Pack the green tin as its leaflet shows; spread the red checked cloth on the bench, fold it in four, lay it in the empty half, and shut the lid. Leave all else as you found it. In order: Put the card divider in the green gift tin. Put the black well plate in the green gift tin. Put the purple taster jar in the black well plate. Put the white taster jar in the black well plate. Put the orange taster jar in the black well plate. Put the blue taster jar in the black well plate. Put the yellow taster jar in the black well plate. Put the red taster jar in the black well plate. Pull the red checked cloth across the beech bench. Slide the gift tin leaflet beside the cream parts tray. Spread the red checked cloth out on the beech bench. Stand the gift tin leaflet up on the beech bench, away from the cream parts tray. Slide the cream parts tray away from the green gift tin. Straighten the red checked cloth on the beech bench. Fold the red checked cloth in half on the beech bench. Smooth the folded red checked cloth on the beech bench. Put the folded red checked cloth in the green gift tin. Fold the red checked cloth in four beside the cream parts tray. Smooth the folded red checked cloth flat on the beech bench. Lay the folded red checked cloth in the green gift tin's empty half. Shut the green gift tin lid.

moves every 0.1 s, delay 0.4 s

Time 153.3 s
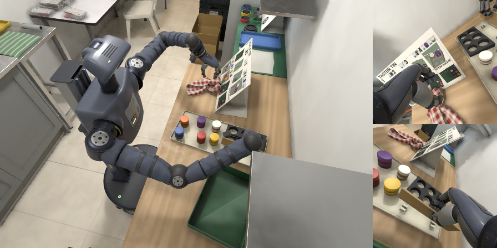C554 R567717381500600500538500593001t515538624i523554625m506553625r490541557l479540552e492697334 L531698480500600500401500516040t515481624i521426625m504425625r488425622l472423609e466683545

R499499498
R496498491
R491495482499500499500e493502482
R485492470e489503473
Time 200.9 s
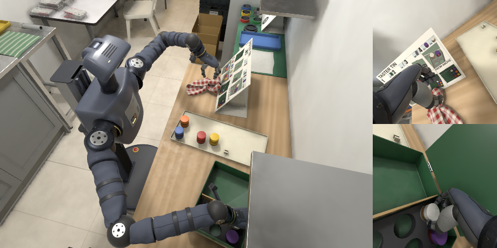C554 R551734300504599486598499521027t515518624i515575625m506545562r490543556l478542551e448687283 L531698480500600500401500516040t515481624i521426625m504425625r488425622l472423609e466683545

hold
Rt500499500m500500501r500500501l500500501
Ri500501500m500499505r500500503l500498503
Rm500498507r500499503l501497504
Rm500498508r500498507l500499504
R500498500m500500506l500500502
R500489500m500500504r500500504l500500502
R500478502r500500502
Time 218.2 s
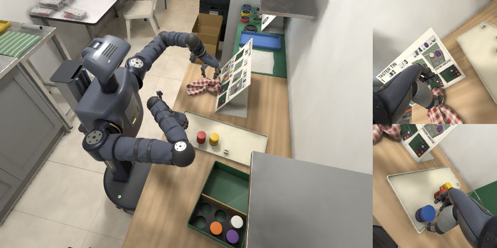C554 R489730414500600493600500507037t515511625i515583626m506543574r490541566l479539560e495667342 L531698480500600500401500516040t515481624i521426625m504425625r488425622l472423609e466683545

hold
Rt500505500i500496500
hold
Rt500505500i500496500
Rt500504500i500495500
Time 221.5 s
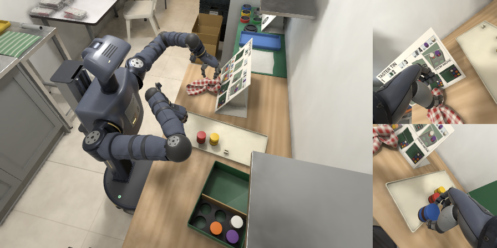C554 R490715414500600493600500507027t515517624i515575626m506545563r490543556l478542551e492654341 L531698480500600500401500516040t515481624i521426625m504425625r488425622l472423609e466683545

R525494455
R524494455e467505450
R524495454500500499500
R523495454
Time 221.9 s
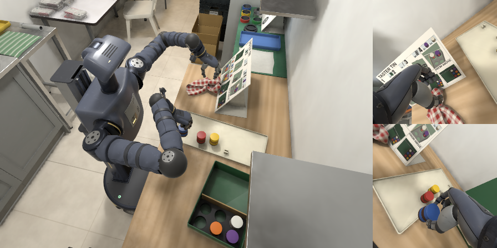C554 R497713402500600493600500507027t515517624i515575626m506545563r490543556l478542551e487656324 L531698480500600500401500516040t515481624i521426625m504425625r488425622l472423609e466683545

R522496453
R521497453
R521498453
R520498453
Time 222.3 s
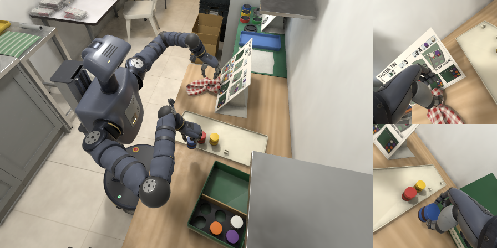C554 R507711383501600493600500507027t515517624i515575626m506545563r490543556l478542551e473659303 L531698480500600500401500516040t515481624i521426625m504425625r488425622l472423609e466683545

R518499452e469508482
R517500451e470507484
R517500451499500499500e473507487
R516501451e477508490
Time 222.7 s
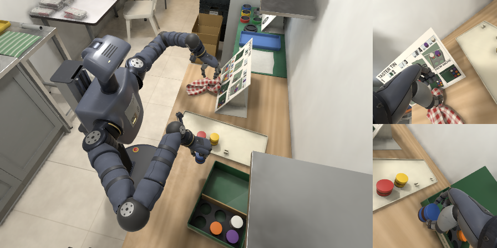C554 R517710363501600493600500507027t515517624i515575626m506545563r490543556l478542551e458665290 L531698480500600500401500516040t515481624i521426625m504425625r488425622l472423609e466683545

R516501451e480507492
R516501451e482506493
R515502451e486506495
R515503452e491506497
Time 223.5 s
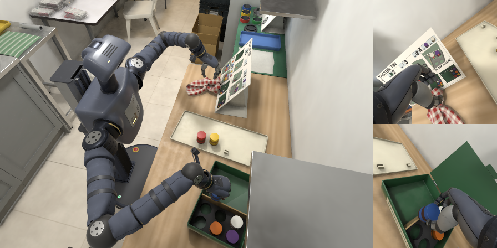C554 R531711321501600493600500507027t515517624i515575626m506545563r490543556l478542551e438671280 L531698480500600500401500516040t515481624i521426625m504425625r488425622l472423609e466683545

R500522500e498506499
R499512501
R499504500
R500500500
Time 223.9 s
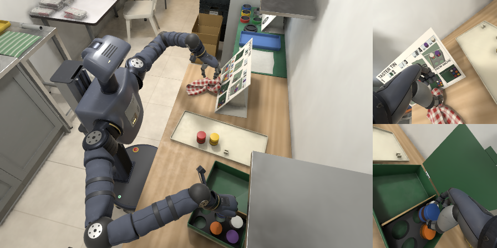C554 R536718307501600493600500507027t515517624i515575626m506545563r490543556l478542551e436674279 L531698480500600500401500516040t515481624i521426625m504425625r488425622l472423609e466683545

hold
R500500501
R500504500
R500509500t502513498
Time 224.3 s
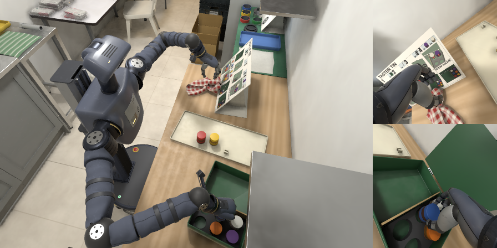C554 R535724307501600493600499507027t515517624i515575626m506545563r490543556l478542551e436676279 L531698480500600500401500516040t515481624i521426625m504425625r488425622l472423609e466683545

R500513500501500500500
R500515500
R500516500
R499515500
R499509500
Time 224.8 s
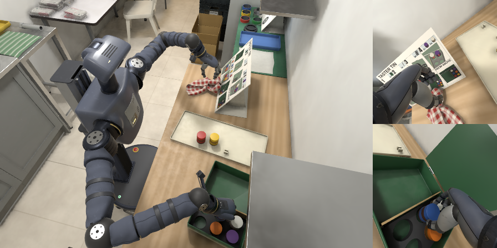C554 R536726307501600492600499507027t515517624i515575626m506545563r490543556l478542551e436676279 L531698480500600500401500516040t515481624i521426625m504425625r488425622l472423609e466683545

hold
R500500500
hold
Rt500509499i500491499
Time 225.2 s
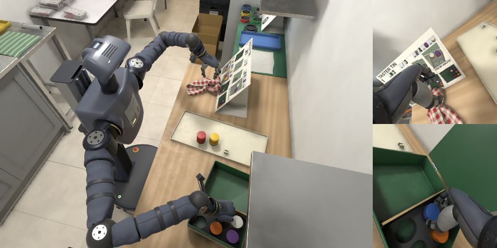C554 R536733307501600493600499507027t516517624i515575626m506545563r490543556l478542551e436678279 L531698480500600500401500516040t515481624i521426625m504425625r488425622l472423609e466683545

Rt500503500i500497500
Rt500499500i500501500
Rt500498500i501502500
Rt500497500i501503500
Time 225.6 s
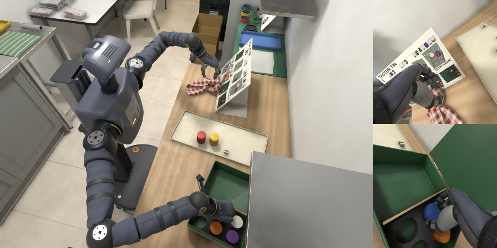C554 R536734307501600493600499507027t516517624i515575626m506545563r490543556l478542551e436678279 L531698480500600500401500516040t515481624i521426625m504425625r488425622l472423609e466683545

Rt500497500i500503500
Rt500498500i500503500m500500502r500499501l500499501
Rm500499506r500497503
Rt499500500r500498506l501498505
Rm500500506l501499504
R500498500m500500506r500500503
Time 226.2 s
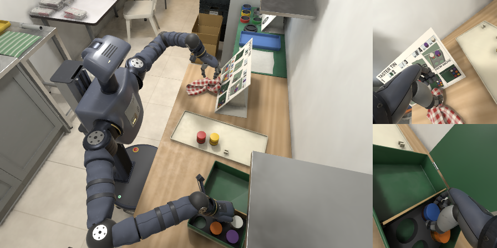C554 R536734307501600493600499507032t516514625i515579626m506545563r490543556l478542551e436678279 L531698480500600500401500516040t515481624i521426625m504425625r488425622l472423609e466683545

R500489500i500499500r500500502l500500502
R500478501r500500502
R500467506r500500502l500500502
R500463514500499500500m500500501r500500502l500500502
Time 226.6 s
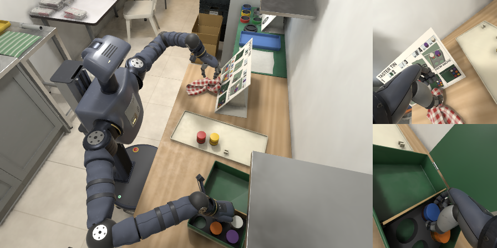C554 R536734307501600493600499507034t515513625i515580626m506544569r490540561l479540555e436678279 L531698480500600500401500516040t515481624i521426625m504425625r488425622l472423609e466683545

R500474531500498500500r500500502e512489504
R500489546501498501500l500500502e519492506
R501498554501498501500r500500501e525493509
R501500555501497501500
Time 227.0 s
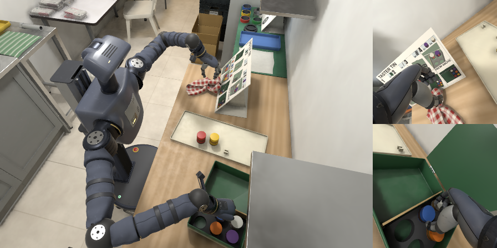C554 R536726308501600493600499507033t515513625i515580626m506544574r490540564l478540557e436677279 L531698480500600500401500516040t515481624i521426625m504425625r488425622l472423609e466683545

R501499555501497500500
R500499554501497500500
R500499554502497500500
R500499554e533494520
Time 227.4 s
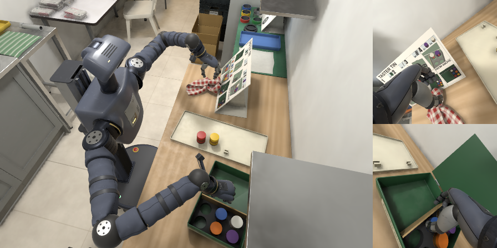C554 R536719325501600494600500510033t515513625i515580626m506544574r490540566l478539559e443673281 L531698480500600500401500516040t515481624i521426625m504425625r488425622l472423609e466683545

R501499554501498501500e534492523
R501499555501497501500e534492526
R500500555501497500500
R500499554501497500500
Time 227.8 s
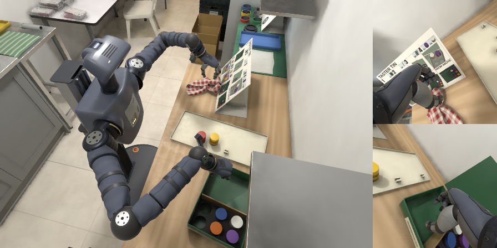C554 R536718349501600496599500514033t515513625i515579626m506544574r490540566l478540560e456672287 L531698480500600500401500516040t515481624i521426625m504425625r488425622l472423609e466683545

R500499554502497500500
R501500553502498500500e529496536
R501504551501498500500e526497535
R500509545501498500500e523502535
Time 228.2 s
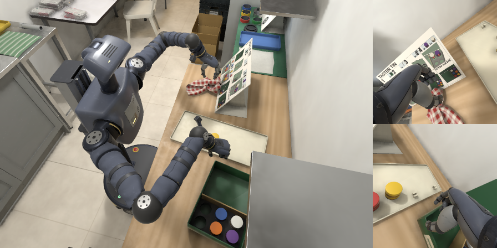C554 R536718372500600497598500518033t515513625i515579626m506544574r490540566l478540560e471669299 L531698480500600500401500516040t515481624i521426625m504425625r488425622l472423609e466683545

R500516530
R500519513501499500500
R500513502
R499505500
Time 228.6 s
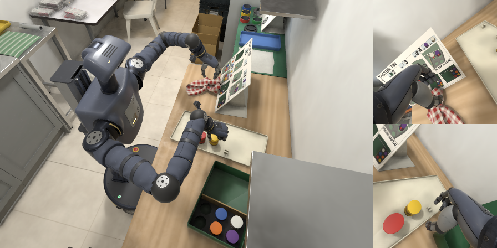C554 R536718395500600499598500521033t515513625i515579626m506544574r490540566l478540560e484667314 L531698480500600500401500516040t515481624i521426625m504425625r488425622l472423609e466683545

R500500500
hold
R500501500t500497500i500504500
R500508499
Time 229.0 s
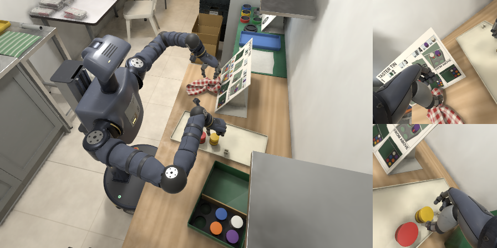C554 R536725403500600500597500523033t515513625i515579626m506544574r490540566l478540560e488671320 L531698480500600500401500516040t515481624i521426625m504425625r488425622l472423609e466683545

R500516499
R500520500
R500519500
R499512500
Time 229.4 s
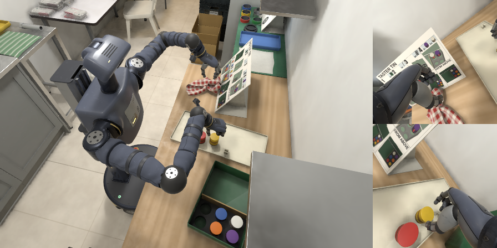C554 R536725403500600500597500523034t515513625i515580626m506544574r490540566l478540560e488671320 L531698480500600500401500516040t515481624i521426625m504425625r488425622l472423609e466683545

R500504500
hold
hold
Rt500505500i500497500
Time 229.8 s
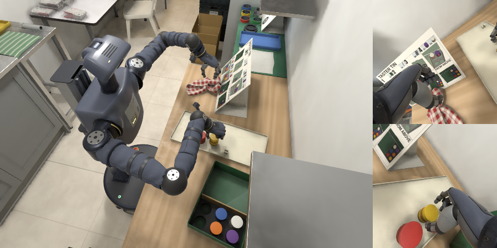C554 R536733403500600500597500523038t515511625i515583626m506544574r490540566l478540560e488676320 L531698480500600500401500516040t515481624i521426625m504425625r488425622l472423609e466683545

hold
Rt500505500i500496500
Rt500504500i500495500
Rt500504500i500495500
Ri500494500
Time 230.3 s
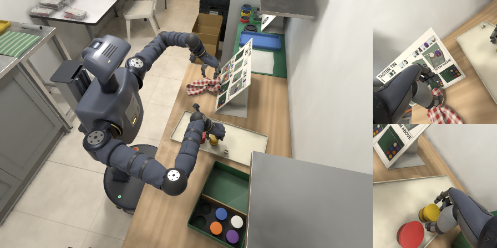C554 R536734403500600500597500523037t515512625i515583626m506544574r490540566l478540560e488677320 L531698480500600500401500516040t515481624i521426625m504425625r488425622l472423609e466683545

Rt500501500i500498500
Rt500505499i500494499m500500499r500500499l501500499
Rt501510498i501490498m500500497r500500497l501500497
Rt501512498i501488498
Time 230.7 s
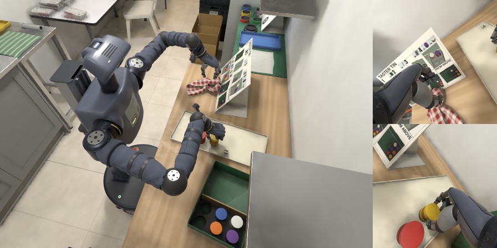C554 R536734403500600500597500523028t515517625i515577626m506544574r490540566l478540560e488677320 L531698480500600500401500516040t515481624i521426625m504425625r488425622l472423609e466683545

Rt501513498i501488498m500500497r500500497l501500497
Rm500500497r500500497l501500498
R499498500m500500497l500500498
R499491500m500500497r500500497l500500498e500492501
R500481500e499486500
R500468500m500500497r500501497l500501498e498482499
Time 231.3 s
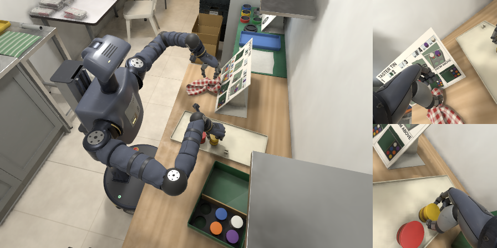C554 R536734403500600500597500523027t515518624i515575625m506544571r490540562l479540556e488677320 L531698480500600500401500516040t515481624i521426625m504425625r488425622l472423609e466683545

R500461500e497478499
R500465499m500500497l500501498e497480499
R500475500m500501497r500501499
R500487500
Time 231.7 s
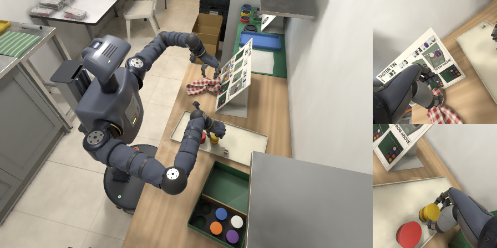C554 R536729403500600500597500523027t515518624i515575625m506544567r490540559l479540554e488674320 L531698480500600500401500516040t515481624i521426625m504425625r488425622l472423609e466683545

R500495500
Rt500513498r499501499l500501499
hold
R499499498
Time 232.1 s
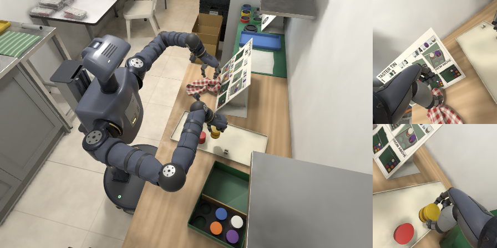C554 R536715403500600500597500523027t515518624i515575625m506544563r490541557l478541552e487666320 L531698480500600500401500516040t515481624i521426625m504425625r488425622l472423609e466683545

R498498490
R496496480
R494494466
R491492456
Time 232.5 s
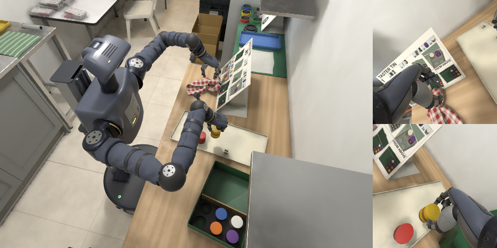C554 R536715403500600500597500523027t514518624i515575625m506545563r490542556l478542551e487666320 L531698480500600500401500516040t515481624i521426625m504425625r488425622l472423609e466683545

R490491450e468499461
R490492450e465499462
R490493450e464501466
R490494450
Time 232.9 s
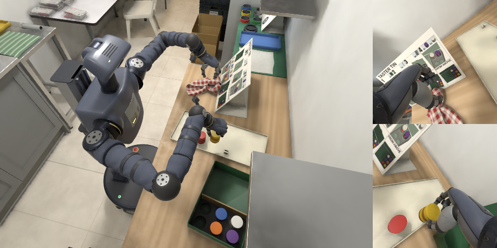C554 R535713392500600500597500523027t514518624i515575625m506545563r490542556l478542551e483666313 L531698480500600500401500516040t515481624i521426625m504425625r488425622l472423609e466683545

R489496449
R489497450
R489498450
R489499450
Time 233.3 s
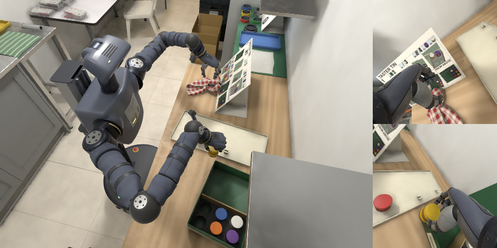C554 R530710371500600500597500523027t514518624i515575625m506545563r490542556l478542551e468666296 L531698480500600500401500516040t515481624i521426625m504425625r488425622l472423609e466683545

R488500450e457506482
R488501450e459505486
R488502450
R488503450
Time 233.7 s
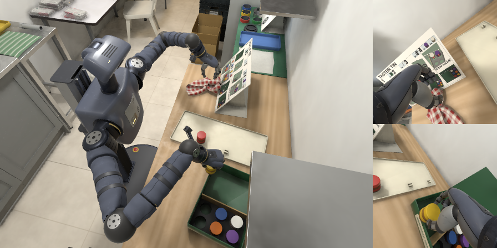C554 R526709349500600500597500523027t514518624i515575625m506545563r490542556l478542551e451670285 L531698480500600500401500516040t515481624i521426625m504425625r488425622l472423609e466683545

R488503450
R487503451
R487505452
R489508456
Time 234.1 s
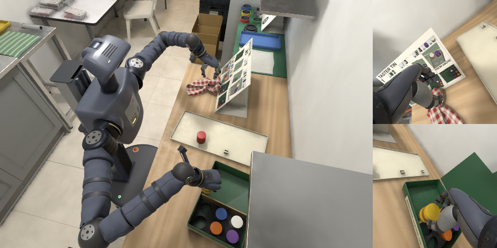C554 R521710328500600500597500523027t514518624i515575625m506545563r490542556l478542551e433673278 L531698480500600500401500516040t515481624i521426625m504425625r488425622l472423609e466683545

R493518470
R497528486
R499529496
R500522499t502512498r500501499
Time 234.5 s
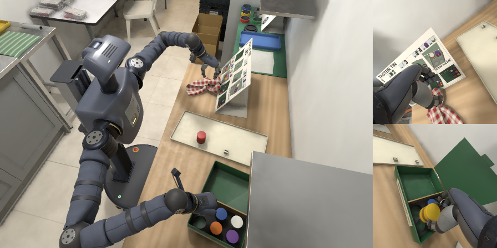C554 R515712307500600500597500523027t514518624i515575625m506545563r490542556l478542551e418676276 L531698480500600500401500516040t515481624i521426625m504425625r488425622l472423609e466683545

R500512500
hold
hold
hold
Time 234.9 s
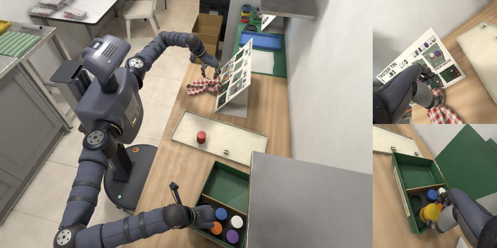C554 R514722301500600500597500523027t514518624i515575625m506545563r490542556l478542551e413678276 L531698480500600500401500516040t515481624i521426625m504425625r488425622l472423609e466683545

R500504500
R499509500
R499514500
R500516500
R500517500
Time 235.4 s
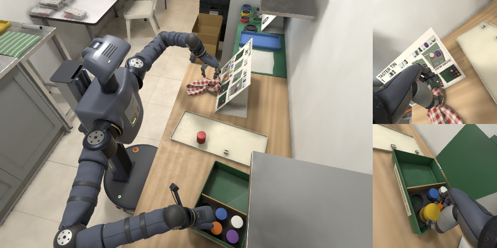C554 R514724301500600500597500523027t515518624i515575625m506545563r490543556l478542551e413679276 L531698480500600500401500516040t515481624i521426625m504425625r488425622l472423609e466683545

R500515501
R500508501
R500503500
hold
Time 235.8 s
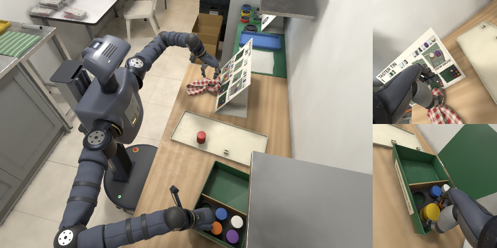C554 R514731301500600500597500523027t515518624i515575625m506545563r490543556l478542551e413679276 L531698480500600500401500516040t515481624i521426625m504425625r488425622l472423609e466683545

R500500500
Rt500509499i501491499
Rt500503500i500497500
Rt500499500i500501500
Rt500498500i500502500
Rt500497500i500503500
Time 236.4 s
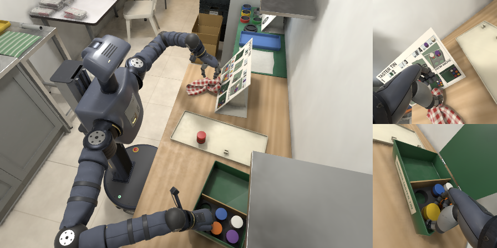C554 R514734301500600500597500523029t515517624i515576626m506545563r490543556l478542551e413680276 L531698480500600500401500516040t515481624i521426625m504425625r488425622l472423609e466683545

hold
Ri500502500m500500501r500500501l500500501
Rm500499505r500498504l500498504
Rm500498507r500497505l500499503
Rm500499507r500499506l500499504
R500498500m500500506r500500503
R500490500r500500502l501498504
R500479501r500500502
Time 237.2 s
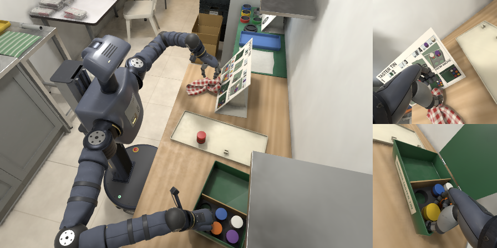C554 R514734301500600500597500523033t515514624i515580626m506544566r490541558l478541553e413680276 L531698480500600500401500516040t515481624i521426625m504425625r488425622l472423609e466683545

R500468505m500500501l501499503
R500463512r500500502
R501473529r500500502
R503488545e517495501
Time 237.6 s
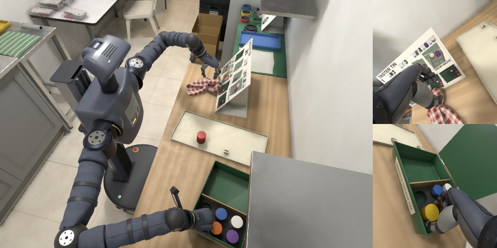C554 R514731301500600500597500523033t515514624i515580626m506543573r490540563l478539557e413680276 L531698480500600500401500516040t515481624i521426625m504425625r488425622l472423609e466683545

R503497553e523493501 Le500498501
R503499554
R503499554
R503499554
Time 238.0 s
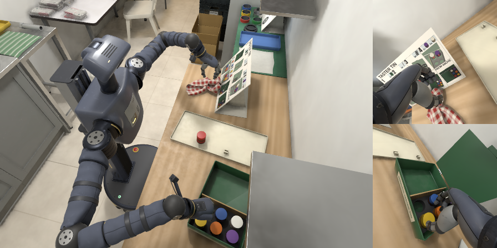C554 R514719310500600500597500523033t515514624i515580626m506543574r490540565l479539559e415678276 L531698480500600500401500516040t515481624i521426625m504425625r488425622l472423609e466683545

R502500553
R503500553
R503499554e545491515
R503499554e547491519
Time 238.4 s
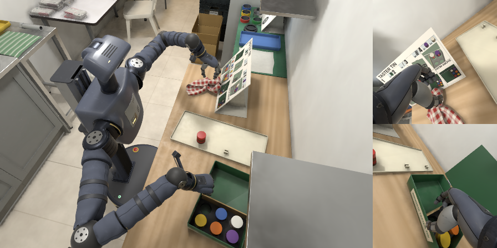C554 R515718333500600500597500523033t515514624i515580626m506543574r490540566l479539559e427676277 L531698480500600500401500516040t515481624i521426625m504425625r488425622l472423609e466683545

R502499554e548490524
R502500553
R503499553
R503499553
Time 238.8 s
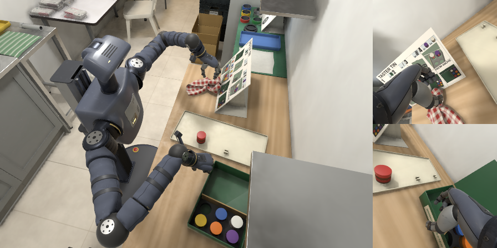C554 R517718356500600500597500523033t515514624i515580626m506543574r490540566l479539559e445673282 L531698480500600500401500516040t515481624i521426625m504425625r488425622l472423609e466683545

R503499554
R503500553e539493543
R502504550e534495544
R502510544e528500541
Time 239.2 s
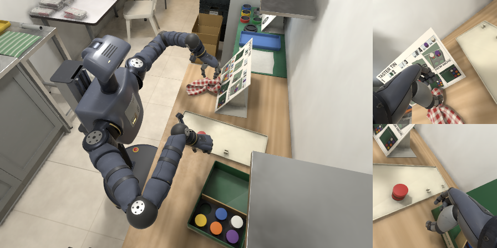C554 R518718379500600500597500523033t515514624i515580626m506543574r490540566l479539559e465670294 L531698480500600500401500516040t515481624i521426625m504425625r488425622l472423609e466683545

R501516529
R501519512
R500513502
hold
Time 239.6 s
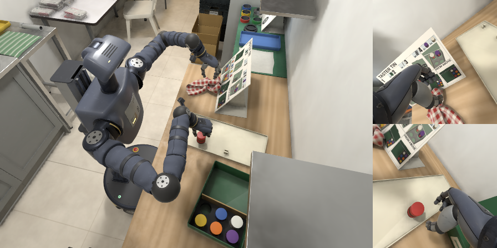C554 R519719401500600500597500523033t515514624i515580626m506543574r490540566l479539559e482668312 L531698480500600500401500516040t515481624i521426625m504425625r488425622l472423609e466682545

R499500500
hold
R500501500t500496500i500504500
R500508499
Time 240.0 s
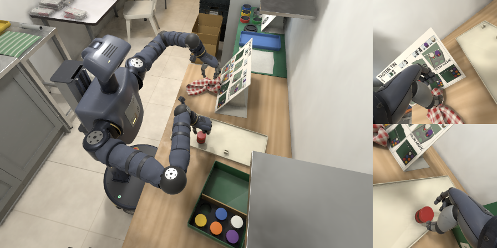C554 R519725406500600500597500523033t515514624i515580626m506543574r490540566l479539559e487671319 L531698480500600500401500516040t515481624i521426625m504425625r488425622l472423609e466682546

R500516499t500497500
R500520500
R500519500
R500512500
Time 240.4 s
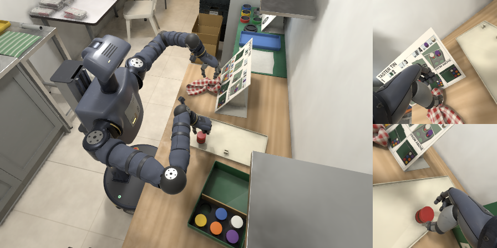C554 R519725406500600500597500523035t515512624i515582626m506543574r490540566l479539559e487671319 L531698480500600500401500516040t515481624i521426625m504425625r488425622l472423609e466682546

R500504500
hold
hold
Rt500506500i500496500
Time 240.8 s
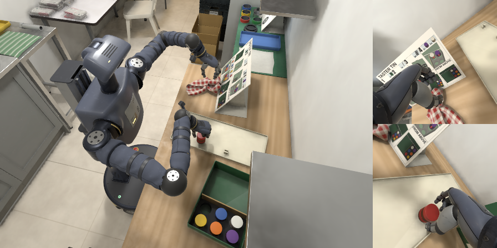C554 R519734406500600500597500523038t515510624i515583626m506543574r490540566l479539559e488676320 L531698480500600500401500516040t515481624i521426625m504425625r488425622l472423609e466682546

hold
Ri500496500
Rt500504500i500495500
Ri500495500
Rt500503500i500494500
